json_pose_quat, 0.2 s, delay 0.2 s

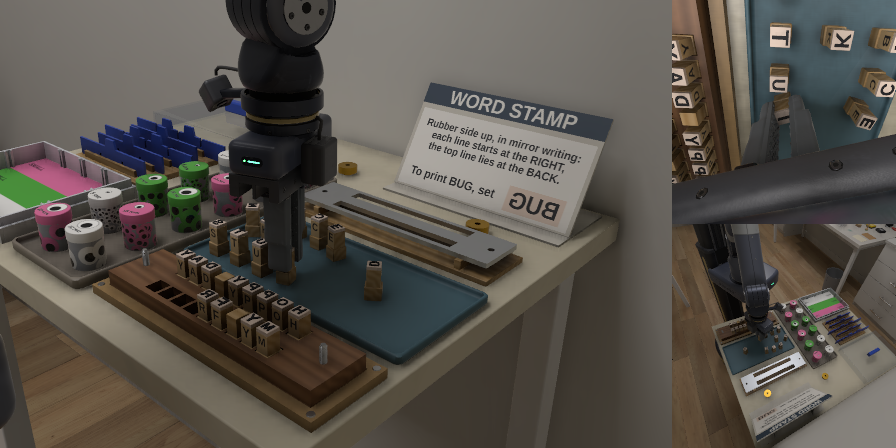R 375 -218 35, 0 0 -100, 100 -5 0, 12. Base. Camera -165 -457 333, 86 30 -41, 34 -94 1
{"arm": {"position": [0.375, -0.218, 0.035], "rotation": [0.002, -0.726, -0.688, 0.000], "gripper": 0.012}, "base": [0.000, 0.000, 0.000]}

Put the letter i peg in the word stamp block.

{"arm": {"position": [0.375, -0.218, 0.064], "rotation": [0.001, -0.726, -0.688, 0.000], "gripper": 0.009}}
